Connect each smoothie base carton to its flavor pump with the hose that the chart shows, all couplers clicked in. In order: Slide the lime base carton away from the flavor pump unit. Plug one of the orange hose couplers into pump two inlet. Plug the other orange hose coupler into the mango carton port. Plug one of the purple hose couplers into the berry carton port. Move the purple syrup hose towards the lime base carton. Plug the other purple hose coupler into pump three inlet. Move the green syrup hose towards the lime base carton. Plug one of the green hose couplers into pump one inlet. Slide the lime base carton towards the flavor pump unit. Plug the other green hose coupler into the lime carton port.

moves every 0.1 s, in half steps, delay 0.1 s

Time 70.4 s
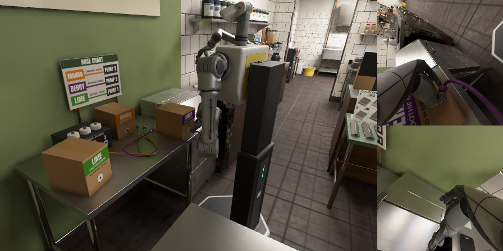C524 R531567710500600500424500565104t509490633i525612635m507613635r489613631e634540695 L511663597439579508455474415005t516464634i518434636m507451568r489453560e528637491

L503500500t509472489
Lt509472489
L500500500t509472488
L497500500t509472488
Lt509472488
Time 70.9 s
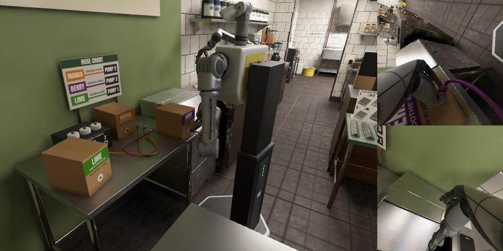C524 R531567710500600500424500565104t509490633i525612635m507613635r489613631e634540695 L512663597439579508455474415005t516465634i518434636m507451568r489453560e528637491

Lt509472488
L497500500t509472489
Lt509472489
L496500502t509472489
Lt510472488
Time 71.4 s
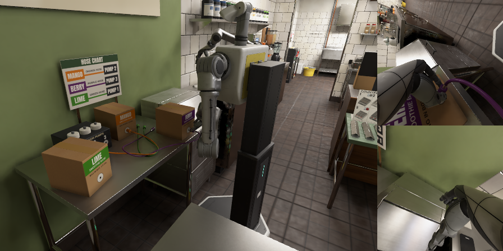C524 R531567710500600500424500565104t509490633i525612635m507613635r489613631e634540695 L511663597439579508455474415005t516465634i518434636m507451568r489453560e528637491

L497498500t510471488
L497498500t510471488
L497498500501500501500t510472489
L497500500502498504500t510472489
L497500500502498504500t510472489
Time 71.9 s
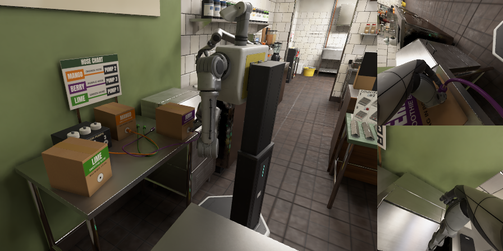C524 R531567710500600500424500565104t509490633i525612635m507613635r489613631e634540695 L511663598439578508455474414005t516465634i518434636m507451568r489453560e528638491

L496498499502498504500t510472489
L494498500503498503500t510472489
L494500500503500503500t510472489
L494500500503500503500t510472489
L493498502t510472489
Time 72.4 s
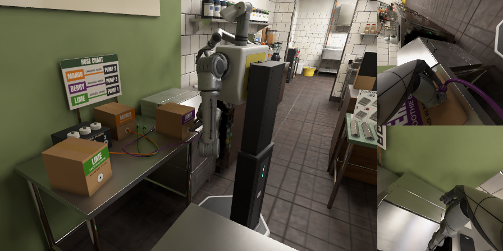C524 R531567710500600500424500565104t509490633i525612635m507613635r489613631e634540695 L510663598436576509457474413005t516464634i518434636m507451568r489453560e529637491

Lt510472489
L492498500502500504500t510472489
Lt510472489
L494500500t510472489
L494500500501500501500t510472489
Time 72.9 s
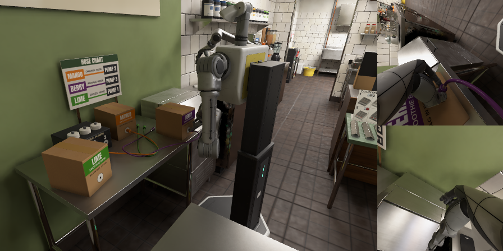C524 R531567710500600500424500565104t509490633i525612635m507613635r489613631e634540695 L510663598435575509458474413005t516464634i518434636m507451568r489453560e529637490

Lt510472489
L493498502503500503500t510472489
L499500499500500500500t511472489
Lt511472489
Lt511472489
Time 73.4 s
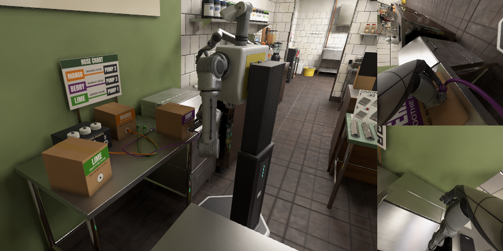C524 R531567710500600500424500565104t509490633i525612635m507613635r489613631e634540695 L510663598434575510458474413005t516464634i518434636m507451568r489453560e529637490

L500498497t511472489
Lt511472489
L499498499t511470488i505530486
L496498499t511470487i505531485
L493496502t511469487
L487496502t511469487i506530486
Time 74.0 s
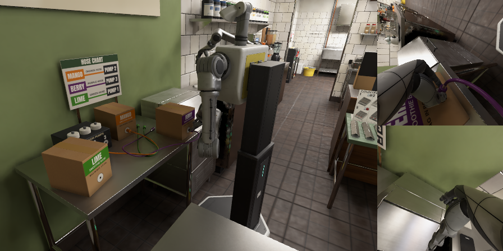C524 R531567710500600500424500565104t509490633i525612635m507613635r489613631e634540695 L510663598434575510458474413005t516464634i517434635m507451568r489453560e529637490

L482496505t511469487
L478496510t511469487
L474496511t503469487i506532485
Lt504469487
Lt503469487
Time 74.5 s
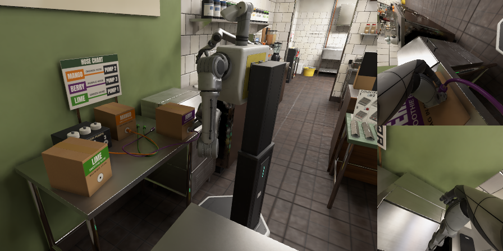C524 R532567710500600500424500565104t509490633i525612635m507613635r489613631e633540695 L509663599435575509457474413005t516465634i517435635m507451568r489453560e527638492

L489498503t503469487
L496498499t503469487
L499498499t503469487
Lt503469487
Lt503469487
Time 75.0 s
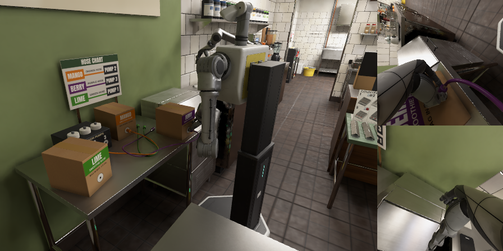C524 R531567710500600500424500565104t509490633i525612635m507613635r489613631e633540695 L508663599435575509458474413005t516465634i518435635m507451568r489453560e527638491

Lt503469487
Lt503469487
L500498497t503469487
L505500494t503469487
Lt503469487
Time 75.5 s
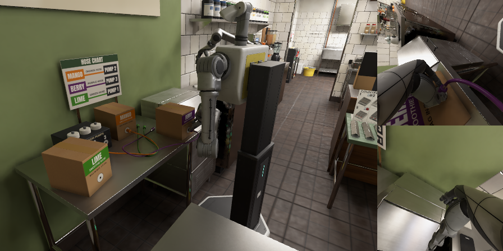C524 R531567710500600500424500565104t509490633i525612635m507613635r489613631e634540695 L508663599434575510458474413005t516465634i518435635m507451568r489453560e528638491

Lt503469487
L505498494t503469487
Lt503469487
Lt502475491i504526489
L504498496t501490497i502510497
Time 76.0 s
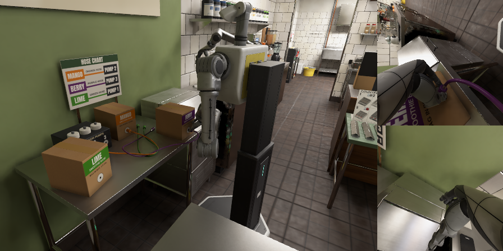C524 R531567710500600500424500565104t509490633i525612635m507613635r489613631e634540695 L508663599434575510458474413005t516465634i517435635m507451568r489453560e528637491

Lt500501500i499500500
L503500497i497499500
L501496496
L515474492501496501500t500500499i499500499
L532450485503490503500t500502499i499498499
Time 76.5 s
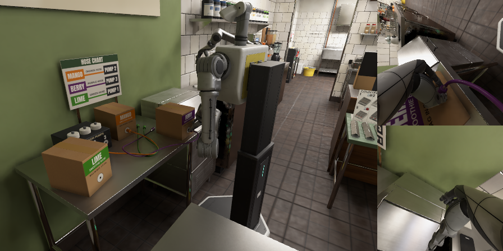C524 R531567710500600500424500565104t509490633i525612635m507613635r489613631e634540695 L509663599434575510458474413009t516467634i518432636m507451568r489453560e528637491

L527450473509472505500t499506500i499494499m500500502r500501503
L512464462513456509500m500503505r500501505
L497478452515446513500m500500506r500501506
L485486444515444513500m500500507r500501506
L474492436515444516500m500500506r500502505
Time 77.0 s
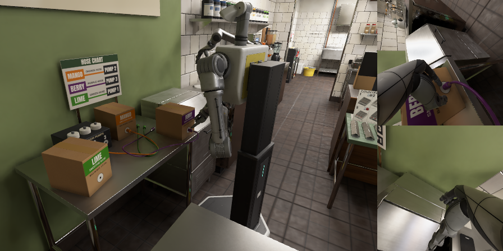C524 R531567710500600500424500565104t509490633i525612635m507613635r489613631e634540695 L512653591430571497485480403016t515472634i516426635m507453572r489454565e545635488

L465496428515444516500m500501505r500502504e545478468
L453500421514444515500e531482468
L440502414512444513500m500500502e521484473
L421504414512444513500r500500501e483498480
L408504420512446511500e428514487
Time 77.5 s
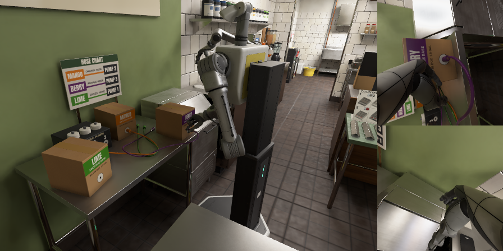C524 R531567710500600500424500565104t509490633i525612635m507613635r489613631e634540695 L502652572430565470534494406017t515473634i517426635m507454579r489457571e556630480

L389502441512450505500e417524506
L376500459513456498500e438524531
L371498476514464494500e440526543
L370494489515470489500e425524545
L369492496519476485500e418520547
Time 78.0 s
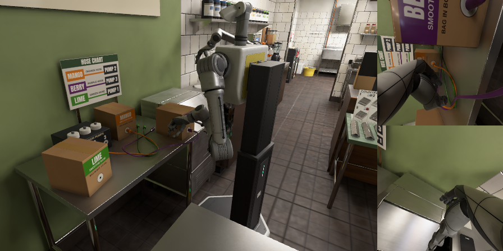C524 R531567710500600500424500565104t509490633i525612635m507613635r489613631e634540695 L475653558446569452569504427017t515473634i517426635m507454580r489456571e540634482

L367494499522482482500e418514544
L367500502524488479500e417510542
L369504506526490477500e414506539
L370510510527490479500e413500540
L370516513529490480500e414496539
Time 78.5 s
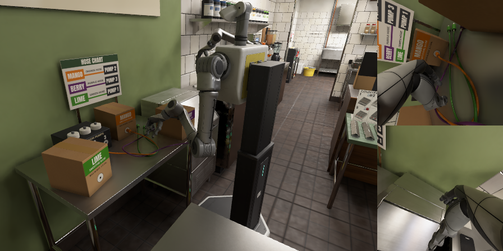C524 R531567710500600500424500565104t509490633i525612635m507613635r489613631e634540695 L445654559464583457579502439017t515473634i517426635m507454580r489456571e519638493

L382518513526490483500e421492534
L399516512522492485500
L420514509519494488500
L441510506515496492500
L466506502510496495500
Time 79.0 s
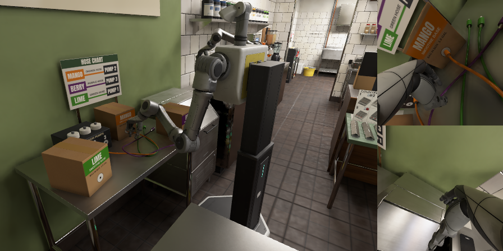C524 R531567710500600500424500565104t509490633i525612635m507613635r489613631e634540695 L415659564484595474585500447017t515473634i517426635m507454580r489456571e501636501

L484500499
hold
hold
hold
hold
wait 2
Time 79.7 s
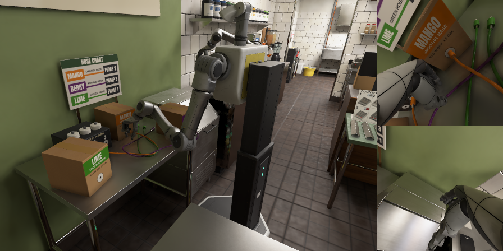C524 R531567710500600500424500565104t509490633i525612635m507613635r489613631e634540695 L411660564487597478585500448017t515473634i517426635m507454580r489456571e498635503

L501500496
hold
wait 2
L496528499t500498500i500502500
L494556500t500499500i500501500
L496562502t500493499i500507499m500499499r500500498
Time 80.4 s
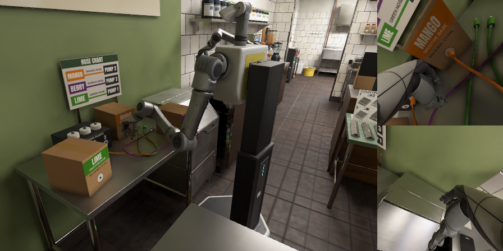C524 R531567710500600500424500565104t509490633i525612635m507613635r489613631e634540695 L411662564487597478585500448016t515472634i517426635m507454580r489456571e498635503

L499546499t500499500i500501500m500499501r500501500
L500524497501502501500i500501500r500500501
L501508499t500495499i501506499m500500499r500500499
Lt500500501i500501501m499500500r500499500
Lt500497500i500503500m500500499r500500499
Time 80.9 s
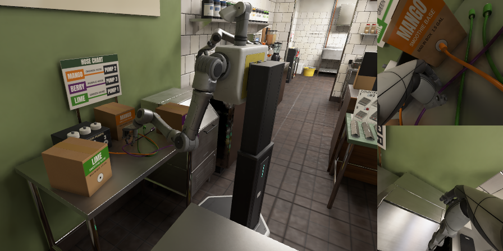C524 R531567710500600500424500565104t509490633i525612635m507613635r489613631e634540695 L410672565486597478585500448011t515469633i517430635m507453580r489457571e501636503

Lt499503501i499497501m500500501r500500501
Lt500498500i499502500m500500501
Lt500497500i500504500
Lt501496500
Lt501496500i501505500
Li500505500
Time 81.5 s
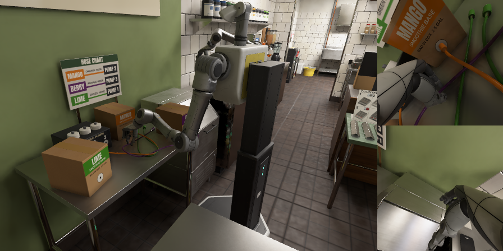C524 R531567710500600500424500565104t509490633i525612635m507613635r489613631e634540695 L410672565486597478585500447005t516465634i517434635m507453580r489457571e501636503

Lt500497500
Lt500497500i500505500
Lt501497500i501505500
Lt501496500i501506500
Lt501495500i501507499
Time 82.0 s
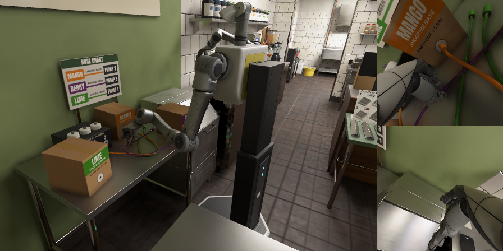C524 R531567710500600500424500565104t509490633i525612635m507613635r489613631e634540695 L410672565486597478585500447000t516463635i517440636m507453580r489457571e501636503

Lt501493499i501507498
Lt501495499i501505499
Lt502488496i502512496m500500499r500500499
Lt502482494i503518493m500500496r500500497
Lt503478492i504522491
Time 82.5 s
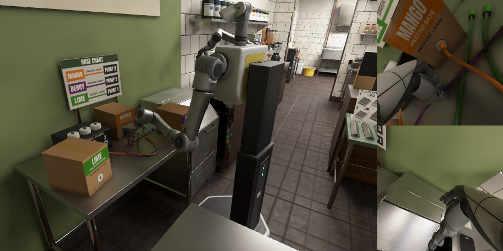C524 R531567710500600500424500565104t509490633i525612635m507613635r489613631e634540695 L410672565486597478585500447000t516463635i518442636m507453580r489457571e501636503

Lt502479493m500500497r500500497
Lt503479493m500500497r500500497
Lt503479493m500500497r500500497
Lt503479493m500500497r500500497
L498498493t503479493m500500497r500499497
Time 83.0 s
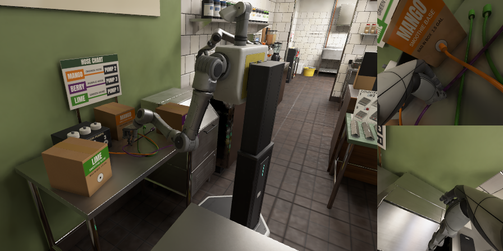C524 R531567710500600500424500565104t509490633i525612635m507613635r489613631e634540695 L410672565486597478585500447000t516462635i518443636m507453574r489456566e501636503

L489490474500496500500t503479493m500500497r500499497
L477480453500494500500t503479493m500500497r500499497
L474476439500490500500t503479493m500500497
L478478432500486500500t503479493m500499497r500499498
L482480427500482500500t503479493
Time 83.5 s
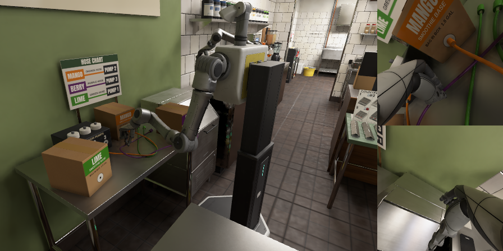C524 R531567710500600500424500565104t509490633i525612635m507613635r489613631e634540695 L407669557487597478587500451000t516462635i518443636m507453570r489455562e499635499

L484480427500478500500t503479493r500498499
L489482426499474499500t503479493
L494486422499474499500t503479493
L501488423499474501500t503479493
L507490423499472501500t503479493
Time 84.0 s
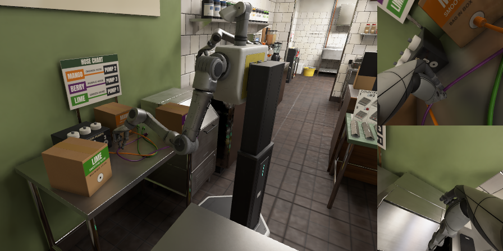C524 R531567710500600500424500565104t509490633i525612635m507613635r489613631e634540695 L403664538492597476595500469000t516462635i518443636m507452568r489453560e501635494

L514494424500472500500t503479493e519500482
L520496427499472499500t503479493
L525498426499472499500t503479493
L528500429500474500500t503479493
L531502429499474501500t503479493
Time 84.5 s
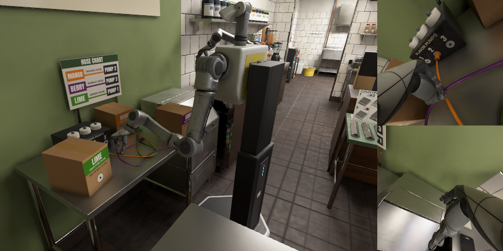C524 R531567710500600500424500565104t509490633i525612635m507613635r489613631e634540695 L407663520499597475600500493000t516462635i518443636m507452568r489453560e507635489

L533504430497474500500t503479493
L534508431499474499500t503479493
L534512434499476499500t503479493
L535518440500476500500t503479493
L535520446500478500500t503479493
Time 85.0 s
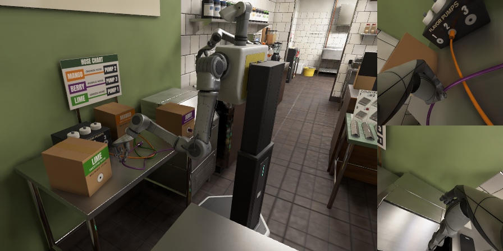C524 R531567710500600500424500565104t509490633i525612635m507613635r489613631e634540695 L416665502504597475599500515000t516462635i518443636m507452568r489453560e517636486

L529526459500484500500t503479493e528500493
L520530472499488499500t503479493
L509524484t503479493
L504512493t503479493
Lt503479493
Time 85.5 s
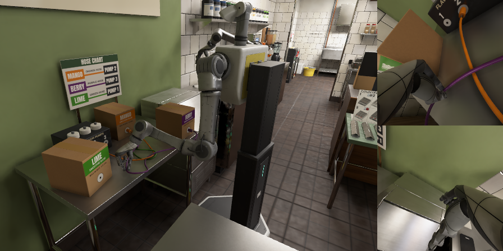C524 R531567710500600500424500565104t509490633i525612635m507613635r489613631e634540695 L422671493508597475596500529000t516462635i518443636m507452568r489453560e524636485

Lt503479493
Lt503479493
Lt503479493
Lt503479493
Lt503479493
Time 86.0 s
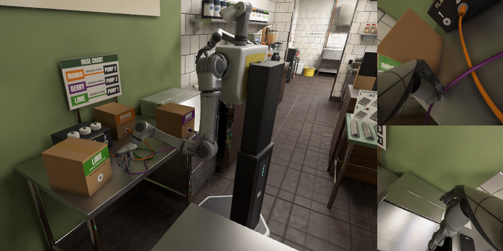C524 R531567710500600500424500565104t509490633i525612635m507613635r489613631e634540695 L422671493508597475596500529000t516462635i518443636m507452568r489453560e524636485

Lt502480493i503519493
Lt501489496i502509497m500501504r500502504
Lt500500498i500495499m500501509r500501505
Lt499505499i498487500m500500509r500503508
Lt499505499i498485499m500500507r500501506
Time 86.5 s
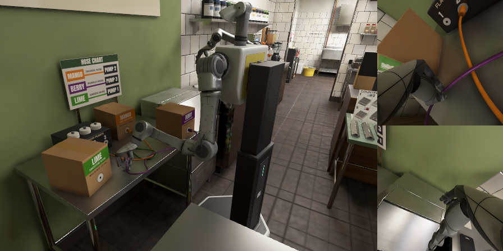C524 R531567710500600500424500565104t509490633i525612635m507613635r489613631e634540695 L422671493508597475596500529001t516464634i518441636m507453574r489455564e524636485

Lt499506500m500501504r500501505
Lt500502500i500496500m500500502r500500503
Lm500500502r500501502
L500492500t500501500i500499500m500500501
L500474503
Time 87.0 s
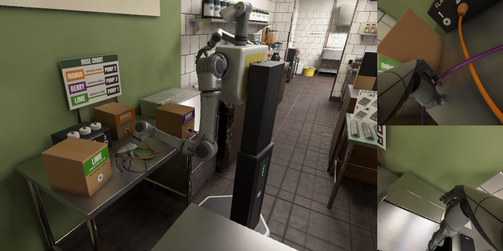C524 R531567710500600500424500565104t509490633i525612635m507613635r489613631e634540695 L422671493508597475596499529012t515469634i517429635m507453580r489457571e524636485

L500450506497498500500
L505428507493494496500t500501500
L509412505487488494500
L518398500478482489500e435498519
L524388497474478485500e423498533
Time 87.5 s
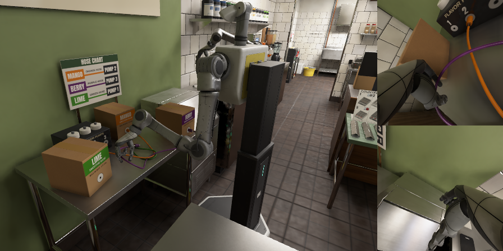C524 R531567710500600500424500565104t509490633i525612635m507613635r489613631e634540695 L423655494511595470594500534013t515470634i517428635m507453580r489457571e519636488

L525384496471478485500e419500564
L524384494471476485500e428506626
L525386496471476482500e433500665
L528394498471476482500e437486658
L527406500472480483500e443478615
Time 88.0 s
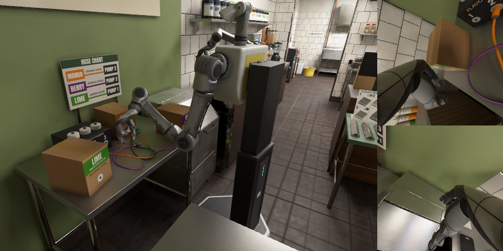C524 R531567710500600500424500565104t509490633i525612635m507613635r489613631e634540695 L430626493530583453586499552013t515470634i517428635m507453580r489457571e502637510

L521420497478484486500e451478577
L515440495481486488500e460480548
L509458492487490491500e472484531
L505478494491494495500e487490523
L503490497e496494520
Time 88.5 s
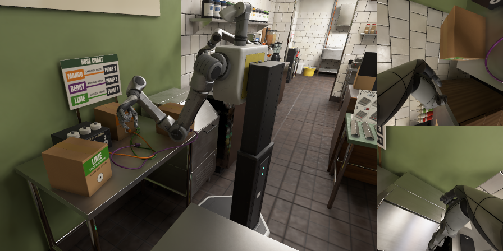C524 R531567710500600500424500565104t509490633i525612635m507613635r489613631e634540695 L435609492543572445579500562013t515470634i517428635m507453580r489457571e491632529

hold
hold
hold
hold
hold
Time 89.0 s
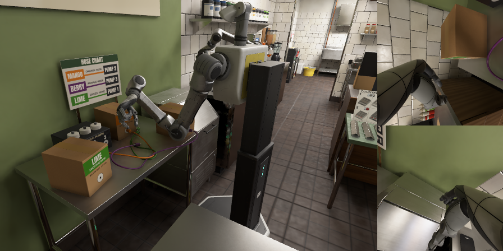C524 R531567710500600500424500565104t509490633i525612635m507613635r489613631e634540695 L435608492544571444578501562013t515470634i517428635m507453580r489457571e491632531

hold
hold
hold
hold
hold
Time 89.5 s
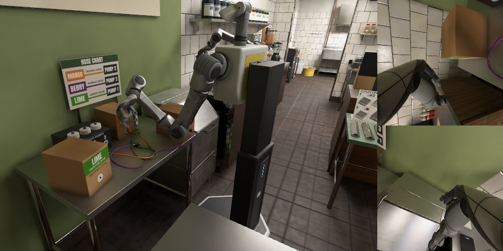C524 R531567710500600500424500565104t509490633i525612635m507613635r489613631e634540695 L435608492544571444578501562013t515470634i517428635m507453580r489457571e491632531

hold
B500501504
B501503510
B502505518
B503507525
B504509533
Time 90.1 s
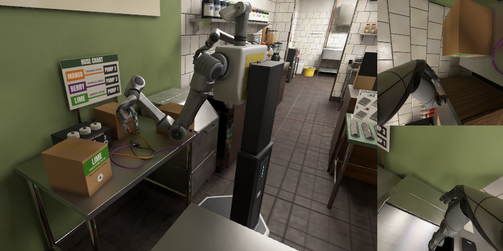C524 R524567708500600500422500562104t509490633i525612635m507613635r489613631e629540696 L436608487545571446576501565013t515470634i517428635m507453580r489457571e490632528

B504512540
B505514547
B505515554
B506516560
B506518566
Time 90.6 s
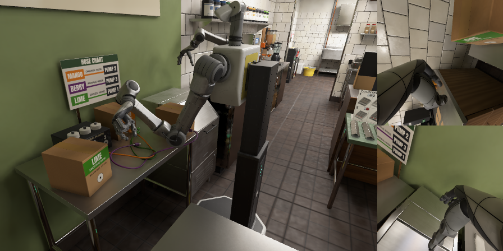C524 R493567693500600500413500549104t509490633i525612635m507613635r489613631e601540699 L442608461554571454564501576013t515470634i517428635m507453580r489457571e489632512

B507520570
B507522575
B508523579
B508524582
B508524585
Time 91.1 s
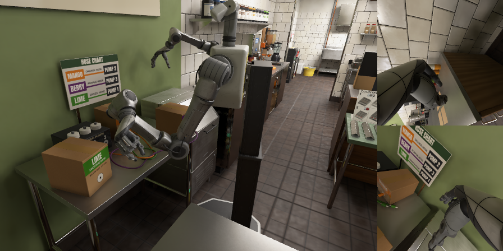C524 R452567664500600500404500527104t509490633i525612635m507613635r489613631e552540693 L457608426563571468545501589013t515470634i517428635m507453580r489457571e491632484

B507525587
B508525588
B508526589
B508525590
B508525589
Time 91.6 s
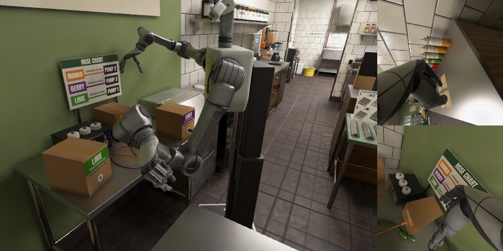C524 R408567606500600500400500493104t509490633i525612635m507613635r489613631e498540670 L493608383570571491512501599013t515470634i517428635m507453580r489457571e503632453

B508525587
B508525585
B507524582
B507522579
B507521575
